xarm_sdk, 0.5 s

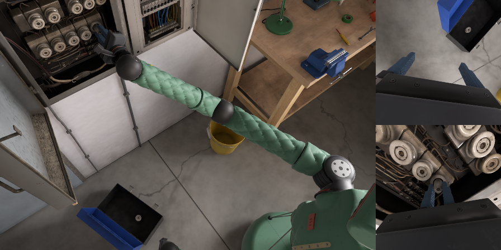R 1081 -510 1309, 70 -71 0, -37 -37 85, 19. L 777 135 442, 26 0 -96, 0 -100 0, 110. Camera 672 235 2042, 4 -49 -87, -99 -14 4
right.set_servo_cartesian([1080.5, -509.5, 1308.8, 90.0, -31.6, 44.8])
right.set_gripper_position(150)
left.set_servo_cartesian([776.7, 134.6, 442.2, -180.0, -15.3, 0.0])
left.set_gripper_position(850)

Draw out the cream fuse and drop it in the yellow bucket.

right.set_servo_cartesian([1036.5, -466.6, 1306.3, 90.0, -31.6, 44.7])
right.set_gripper_position(74)
left.set_servo_cartesian([776.5, 134.7, 442.5, -180.0, -15.3, 0.0])
